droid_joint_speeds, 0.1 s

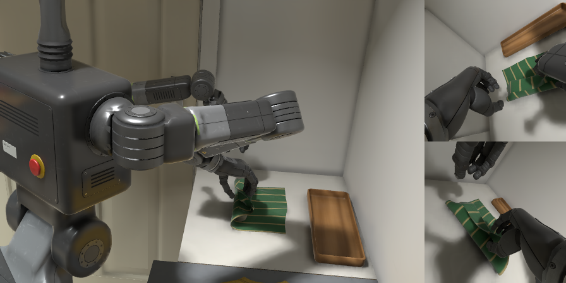R joints 90 19 -125 107 -145 90 -46, 480 -123 70, 21 -13 -97, 85 -46 25, 28, tips 15 25 124, 21 69 125, 4 69 125, -13 69 122, -27 71 109. L joints 64 13 -62 76 50 -66 13, 573 -30 142, 1 0 -100, -75 66 -1, 29, tips 15 -25 124, 21 -68 125, 4 -68 125, -12 -69 122, -27 -71 109. Torso joints 321. Base. Camera -547 -852 818, 70 57 -43, 65 -76 5

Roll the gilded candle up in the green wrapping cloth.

[-0.37, -0.75, -0.02, -0.59, -0.03, 0.68, 0.36, 0.71, 0.000, 0.000, 0.000, 0.000, 0.000, 0.000, 0.000, 0.000, 0.000, 0.000, 0.000, 0.000, 0.000, 0.000, 0.000, -0.03, 0.55, 0.21, 0.85, 0.20, -0.38, 0.16, 0.70, 0.000, 0.000, 0.000, 0.000, 0.000, 0.000, 0.000, 0.000, 0.000, 0.000, 0.000, 0.000, 0.000, 0.000, 0.000, -0.001, 0.000, 0.000, 0.00]
